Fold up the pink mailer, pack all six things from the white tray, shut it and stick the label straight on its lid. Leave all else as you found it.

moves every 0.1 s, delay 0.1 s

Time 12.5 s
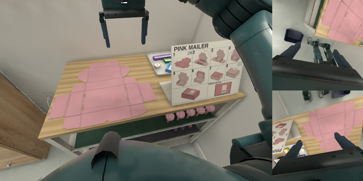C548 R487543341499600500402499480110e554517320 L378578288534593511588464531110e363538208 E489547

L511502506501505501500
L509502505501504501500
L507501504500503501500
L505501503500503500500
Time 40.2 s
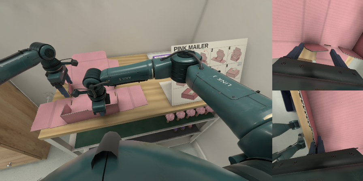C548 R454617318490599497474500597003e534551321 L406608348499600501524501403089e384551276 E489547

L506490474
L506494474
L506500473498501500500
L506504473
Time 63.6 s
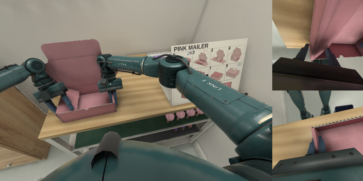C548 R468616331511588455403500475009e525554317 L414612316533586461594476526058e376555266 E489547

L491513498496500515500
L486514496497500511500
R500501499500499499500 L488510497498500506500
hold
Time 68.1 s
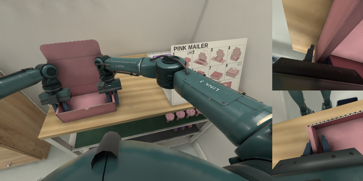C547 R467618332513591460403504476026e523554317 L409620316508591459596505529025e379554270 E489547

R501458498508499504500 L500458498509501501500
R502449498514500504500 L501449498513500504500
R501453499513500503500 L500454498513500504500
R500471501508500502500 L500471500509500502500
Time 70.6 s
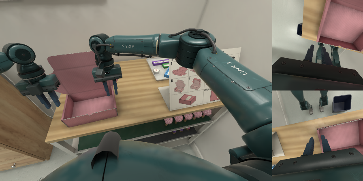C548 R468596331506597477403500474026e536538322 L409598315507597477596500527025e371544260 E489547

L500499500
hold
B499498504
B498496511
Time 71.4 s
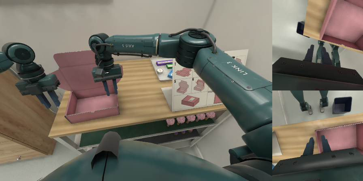C548 R468596331506597477403500474026e536538322 L409598315507597477596500527025e371544260 E489547

B491483548
B491481553
B490479558
B488476564
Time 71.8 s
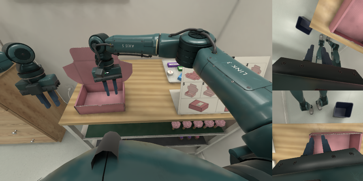C548 R468596331507597477403500474026e537538321 L409598315507597477596500527025e371544263 E489547

B487474569
B487473574
B487472578
B486471580
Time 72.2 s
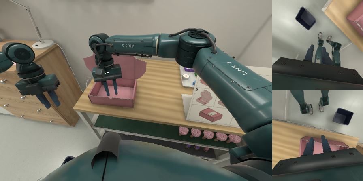C548 R468596331507597477403500474026e538538321 L409598315507597477596500527025e371544264 E489547

B486469583
B485469585
B485468586
B485468587
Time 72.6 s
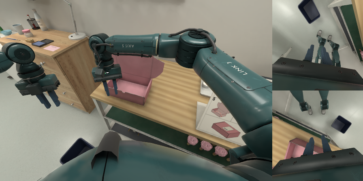C548 R468596331507597477403500474026e538538321 L409598315507597477596500527025e371544265 E489547

B485468587
B485468587
B486469585
B486470582
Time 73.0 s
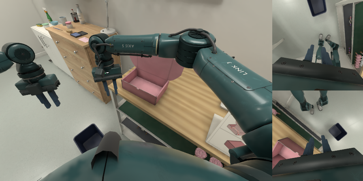C548 R468596331507597477403500474026e538538321 L409598315507597477596500527025e371544265 E489547

B486471580
B486472576
B487473572
B488475568
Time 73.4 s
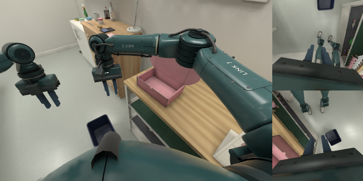C548 R468596331507597477403500474026e536538322 L409598315507597477596500527025e371544260 E489547

B489477564
B490479558
B491481552
B492484545
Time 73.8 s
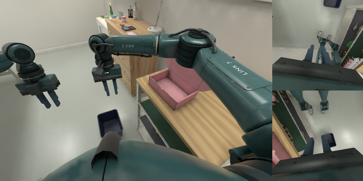C548 R468596331507597477403500474026e537538322 L409598315507597477596500527025e371544263 E489547

B492486539
B493489532
B495491524
B497494517
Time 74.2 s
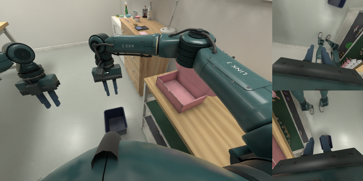C548 R468596331507597477403500474026e537538322 L409598315507597477596500527025e371544262 E489547

B499497509
hold
hold
hold
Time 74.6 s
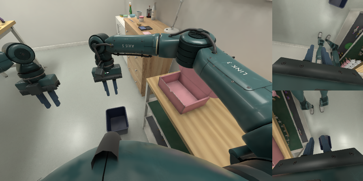C548 R468596331506597477403500474026e536538322 L409598315507597477596500527025e371544260 E489547

hold
E499500
E485498
E458494
E423489
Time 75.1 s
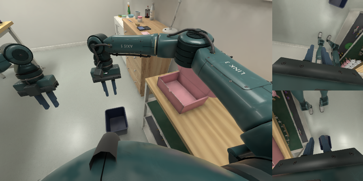C547 R465596330507597477404500472026e534538323 L407598312507597477595500530025e371544257 E487547

E391484
E369481
E361479
E369480
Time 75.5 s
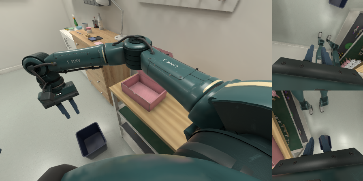C544 R431597311515597481421500439026e498539330 L383599274515597481578500562025e369545209 E466544

E391484
E426489
hold
hold
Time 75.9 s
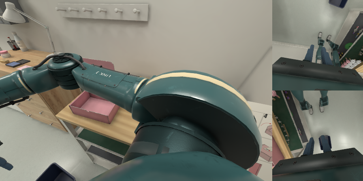C540 R399599268522597491461500408026e447541316 L375601211522597491537500593025e396547148 E436539

hold
hold
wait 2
R499503503500502500540
R492517520502511500540
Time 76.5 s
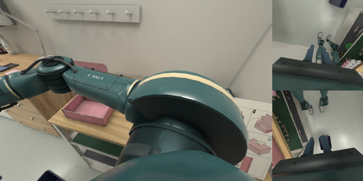C540 R397599264523597492465500407026e444541314 L376601207523597492534500594025e398547144 E434539

R487532539504523501540
R497530553505531501537
R514518558505533501500
R530504556505532500500
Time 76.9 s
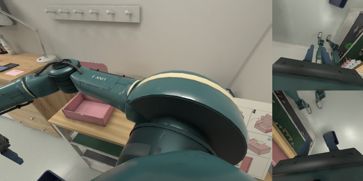C540 R395609278520598490440504420056e448545321 L376601207523597492534500594025e399547144 E434539

R541495553505530499500
R546487547504527499500
R550483544503525499500e554485542
R552481540503524498500e557486536
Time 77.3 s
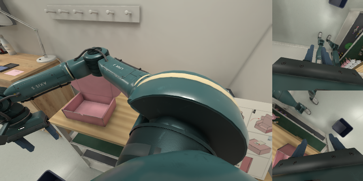C540 R410608300515598489411508454075e466542343 L376601207523597492534500594025e398547144 E434539

R554481538503523498500e560489530
R555480536503522498500e562491524
R555480535503521498500e564493518
R556479534503521497500
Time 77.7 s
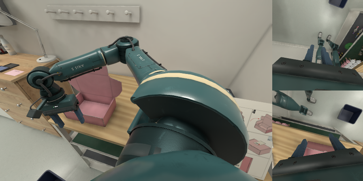C540 R429601315513598488402511483075e492538356 L376601207523597492534500594025e398547144 E434539

R557480534503521497500
R557481533503520497500
R558481533503520497500
R558482532503521497500
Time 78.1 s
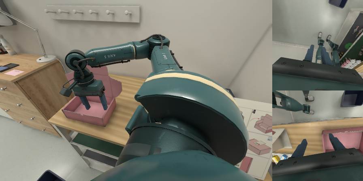C540 R452593330511599489402513515075e521538360 L376601207523597492534500594025e398547144 E434539

R559483532504521497500
R560484532504521497500
R560486532504521497500e552521474
R560488532504521497500e546518472
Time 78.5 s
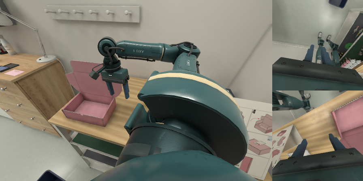C540 R480585345511599490414514548075e548544353 L376601207523597492534500594025e398547144 E434539

R560489531503521497500e545506469
R562491532504522497500e543492466
R563492532504523496500e539481465
R563494532505523496500e534471464 Le500498499
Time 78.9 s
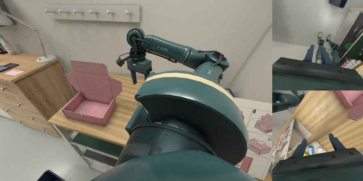C540 R502581356510599491431514571075e568547339 L376601207523597492534500594025e398547144 E434539

R563497533505523497500e527461464
R562501532505524497500e520457466
R562502533506525498500e512463473
R562506533506525498500
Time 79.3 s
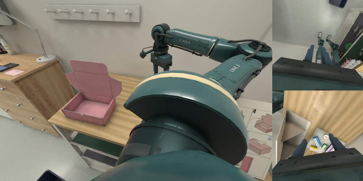C540 R531580371512599493464511593075e579533324 L376601207523597492534500594025e398547144 E434539

R561511532506525498500
R560517531506526498500
R555519529506524498500
R535514519504516498500
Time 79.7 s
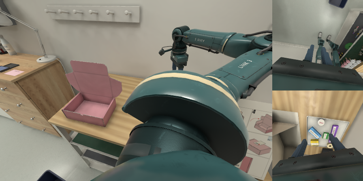C540 R553584383512599496496504600075e582528319 L376601207523597492534500594025e398547144 E434539

R513506508
hold
R499500500
hold
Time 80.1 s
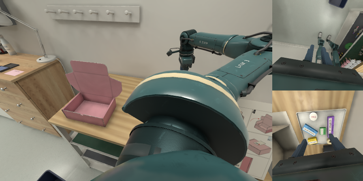C540 R565588390513599498515500599075e582529319 L376601207523597492534500594025e398547144 E434539

hold
hold
R499499500
hold
hold
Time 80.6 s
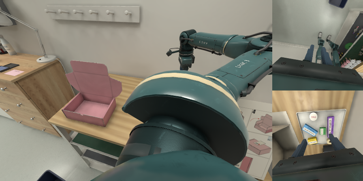C540 R565588390513599498515500599075e582529319 L376601207523597492534500594025e398547144 E434539

hold
R505518489498487500489e506507491
R511535478495474499500e510512485
R514543473494468499500
R513542474494468499500
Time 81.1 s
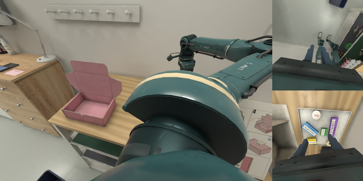C540 R567595385514599497496503600064e584531316 L376601207523597492534500594025e398547144 E434539

R512542473494468499500
R511539474494470500500
R508524484496481500500e505506489
R503509494
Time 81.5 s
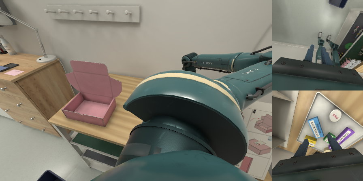C540 R572612374517598497453511587064e587533309 L376601207523597492534500594025e398547144 E434539

R500501499
hold
hold
hold
hold
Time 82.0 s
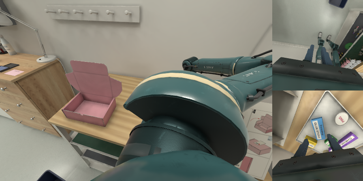C540 R573615373518598496447512584064e588535308 L376601207523597492534500594025e398547144 E434539

hold
R501499500
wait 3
R504520502
R509538503
